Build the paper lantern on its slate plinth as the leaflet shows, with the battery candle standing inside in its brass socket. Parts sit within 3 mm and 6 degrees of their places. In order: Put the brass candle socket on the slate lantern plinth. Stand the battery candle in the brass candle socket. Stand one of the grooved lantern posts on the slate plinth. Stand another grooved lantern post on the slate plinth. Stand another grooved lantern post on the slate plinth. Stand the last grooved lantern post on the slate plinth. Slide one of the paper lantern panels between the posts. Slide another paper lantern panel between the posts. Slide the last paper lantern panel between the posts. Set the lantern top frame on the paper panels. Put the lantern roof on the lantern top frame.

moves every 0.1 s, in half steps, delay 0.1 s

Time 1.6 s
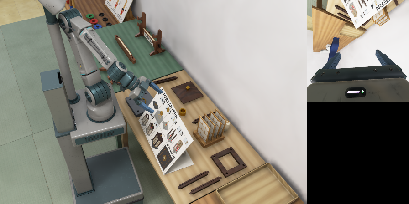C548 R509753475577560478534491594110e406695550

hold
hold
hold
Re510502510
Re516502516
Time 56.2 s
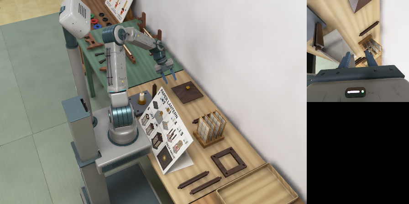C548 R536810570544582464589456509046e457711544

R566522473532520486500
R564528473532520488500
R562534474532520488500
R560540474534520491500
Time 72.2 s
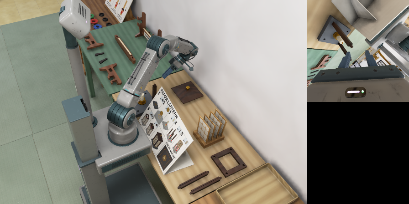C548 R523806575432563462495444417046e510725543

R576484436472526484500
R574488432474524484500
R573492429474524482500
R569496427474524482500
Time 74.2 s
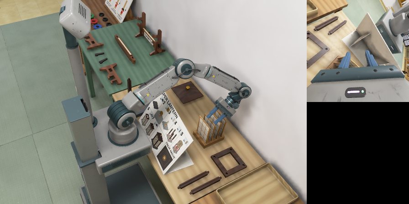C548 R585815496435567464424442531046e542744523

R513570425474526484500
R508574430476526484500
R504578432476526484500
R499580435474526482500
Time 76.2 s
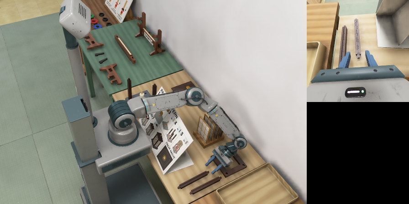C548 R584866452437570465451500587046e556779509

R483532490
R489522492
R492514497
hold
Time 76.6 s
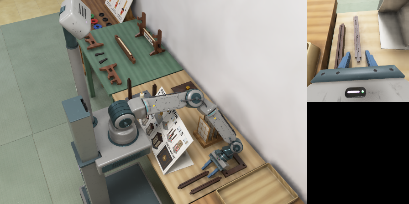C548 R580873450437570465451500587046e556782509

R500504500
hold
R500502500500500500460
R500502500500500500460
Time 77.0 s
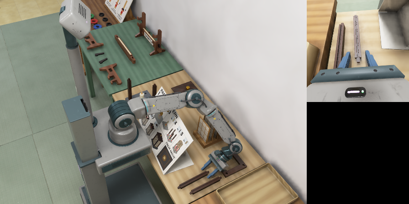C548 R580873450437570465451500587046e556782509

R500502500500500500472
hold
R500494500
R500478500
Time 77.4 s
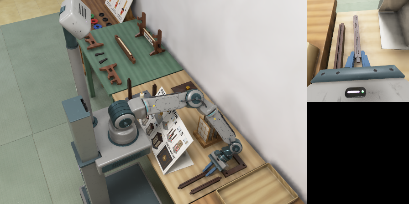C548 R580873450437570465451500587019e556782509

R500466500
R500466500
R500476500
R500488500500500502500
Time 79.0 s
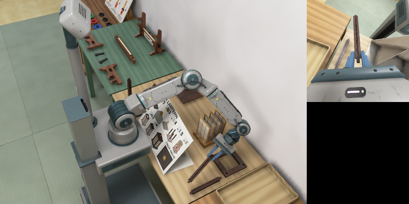C548 R580829450438570465428465559019e550750511

R488404514524474514500
R481408522524474514500
R471414530524472516500
R464420537524472516500
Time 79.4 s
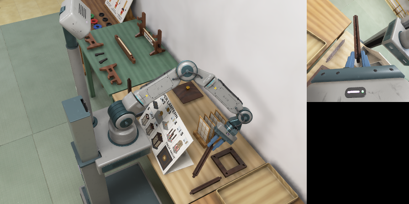C548 R577810453438570466422449537019e543734510

R455430548524472516500
R450440554524472514500
R443450561524472514500
R438462566524474514500
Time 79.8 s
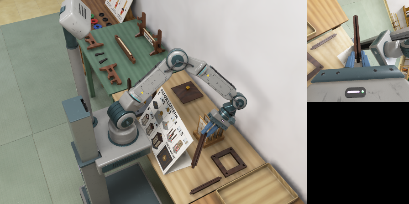C548 R567795463438571465423437510019e531719512

R436474570524474516500
R433484571524474516500
R433492573524472514500
R433496573524472514500
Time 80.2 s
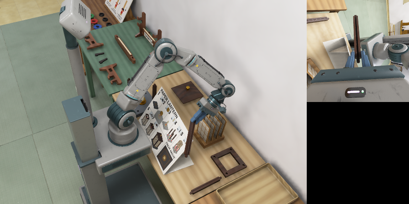C548 R554790478438570465430430484019e517707513

R431498573524472514500
R431500571524474516500
R431502571524474514500
R433502573526474514500
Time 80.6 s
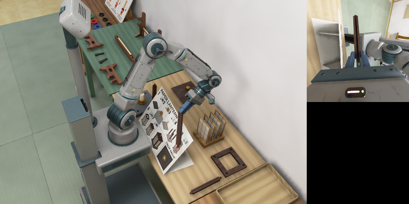C548 R540790493438570465443429458019e504699512

R433502573526472514500
R433502573524472514500
R431502573524472514500
R431500573524474516500
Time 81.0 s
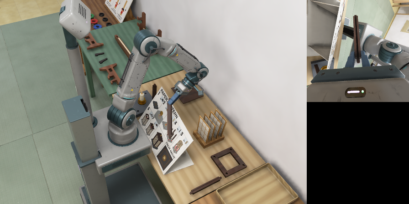C548 R526790508439571465460434436019e495695510

R433500573524474516500
R433502573524474514500
R431504573526472514500
R431504573526472514500
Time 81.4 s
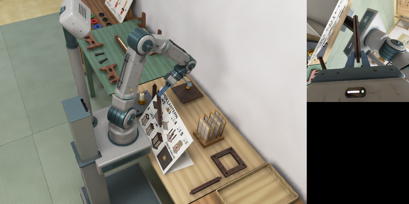C548 R511790524439571465481444419019e489693509

R433508573524472514500
R435514572524474514500
R436522570524474514500
R436530568524474514500e489510535
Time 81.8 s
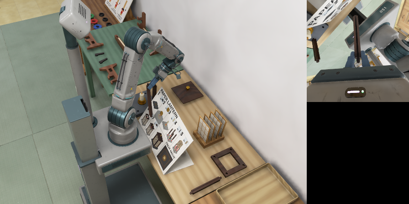C548 R497792539439571465503459409019e486693512

R438542566524472514500
R445552561524472514500
R454566552524472514500
R462578541526474514500
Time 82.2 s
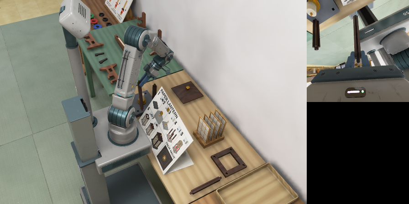C548 R485800552439571465526476406019e484696520

R471586530524474514500
R481584522523476511500
R490570513519480509500
R495552507513486506500
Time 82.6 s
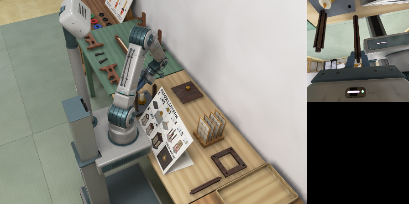C548 R479817558439571465544495411019e489704532

R498528502508492503500
R498512500
hold
hold
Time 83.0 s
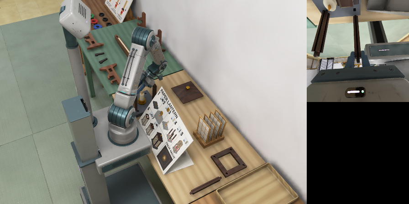C548 R479822559439572466549500413019e491708536

R502502500
R504502503
R507502505
R509504505
R509504505
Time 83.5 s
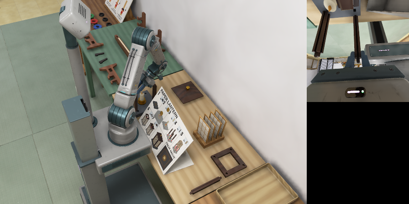C548 R480822559439572466549500413019e491708536

R509504505
R509504505
R510504503
R510506503
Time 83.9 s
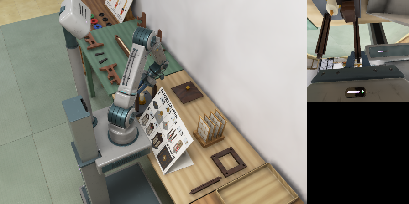C548 R482823560439572466549500413019e492709537

R508508503
R506510503
R502512502
R500512500
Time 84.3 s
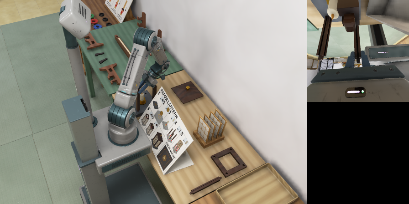C548 R483824561439572466549500413019e493710538

R500512500
R500512498
R500514500
R500514500
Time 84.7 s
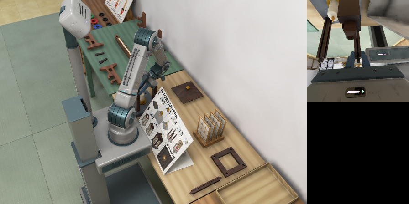C548 R483826561439572466549500413019e494711539

R500514500
R500512498
R500502500
hold
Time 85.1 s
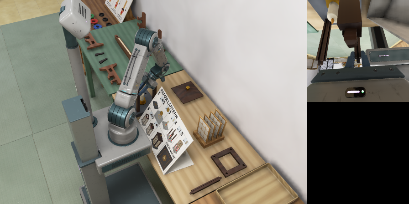C548 R483828561439572466549500413019e495713540

hold
R500502498
hold
hold
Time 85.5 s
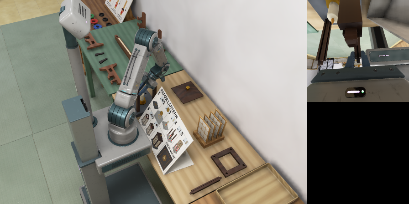C548 R483828561439572466549500413019e494713540

R500502500500500500519
R500502498
hold
R506488503
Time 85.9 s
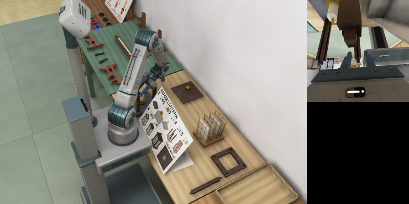C548 R483828561439572466549500413038e494713540

R515466508500500500508
R527446508
R536434501
R542442474
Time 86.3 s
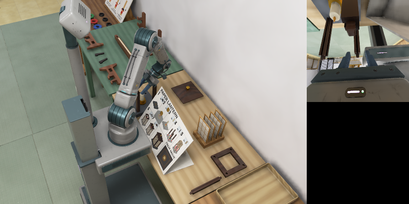C548 R486822562439572466549500413046e494710537

R544460431
R544476401
R544482391
R544484391
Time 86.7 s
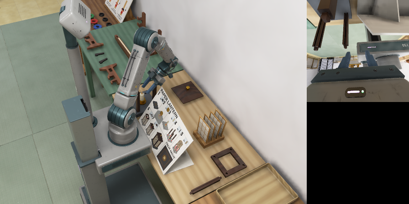C548 R495812551439572466549501413046e495703527

R543486393500498498500
R545488393503498492500
R547492394506500485500
R548494392511500477500
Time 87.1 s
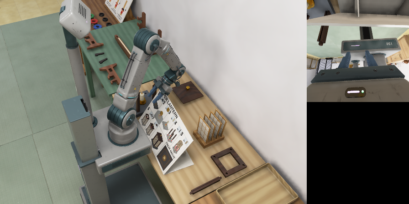C548 R504808528441573467549501413046e495697515

R550496392514500472500
R549498394514500470500
R551500394514498470500
R551500396514498470500
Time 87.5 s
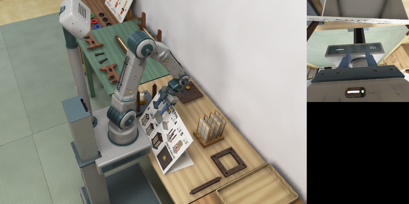C548 R514807506454586475548500412046e489690498

R551500394514500470500
R553502394514500470500
R553504394514500470500
R553504396514500470500
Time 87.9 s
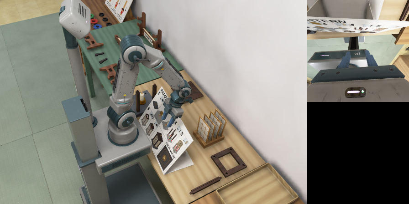C548 R524807485473595485548500412046e481686485

R553504394514500470500
R555504395516500470500
R555506397516500470500
R555512397514500470500
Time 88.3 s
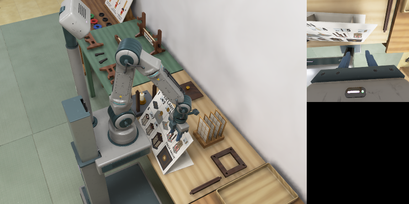C548 R535807463493600497548500412046e479686479

R555518395514500470500
R553528396514500470500
R550542400515500468500
R547558410515502468500
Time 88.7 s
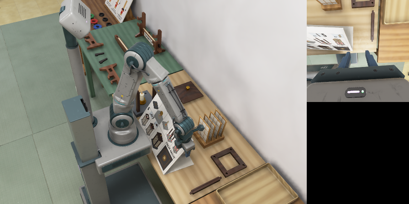C548 R545810442514599508548500412046e491688475

R544574419515502468500e591548414
R538588435515500468500e585560399
R531600450517500468500
R523606465516502470500
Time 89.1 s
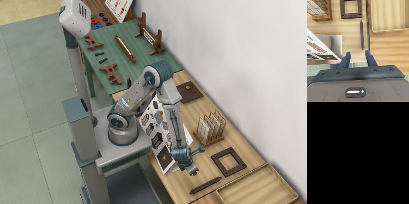C548 R554824425534592518548500412046e510698458

R517610478516502470500
R513610492514500470500
R510610497514500470500
R508598503516502476500e572620450
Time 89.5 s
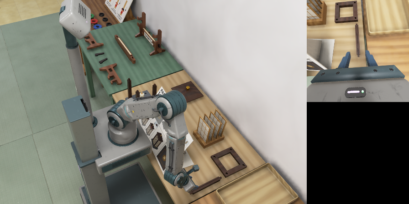C548 R557846420552580528548500412046e522717434

R503576505513502482500e615624526
R505544507506500489500e603596557
R504518503501500494500e551548537
hold
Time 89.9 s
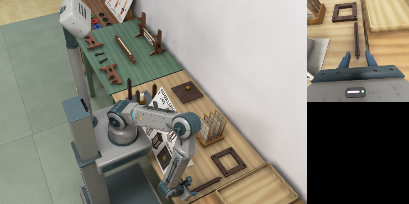C548 R558861420562570534547501412046e539741433

hold
hold
R500504502
hold
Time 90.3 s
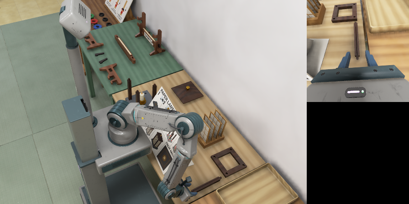C548 R558861420563570534547500412046e541742434

R500504502
hold
hold
R500506502
R501520506e522524517
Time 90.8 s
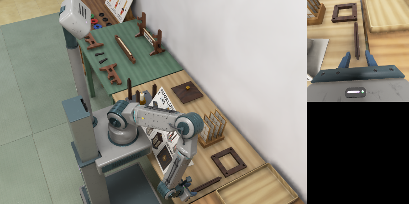C548 R558862420563570534547500412046e541742434

R505536509500502500500e540548532
R512544514e538554532
R516542512e525544520
R517538510e516530512
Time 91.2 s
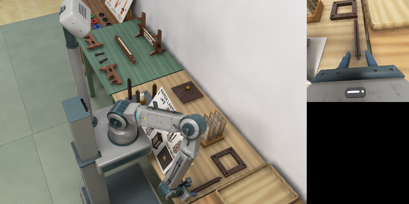C548 R559867422563570534547500411046e547751438

R517532510
R511524508
R508514503
hold
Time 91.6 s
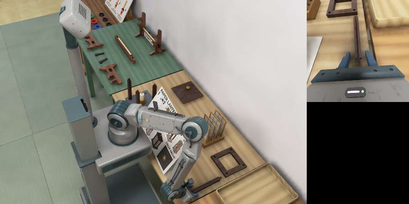C548 R563874424564570534547500411046e550757440

hold
hold
R500502500500500500460
R500502500500500500460
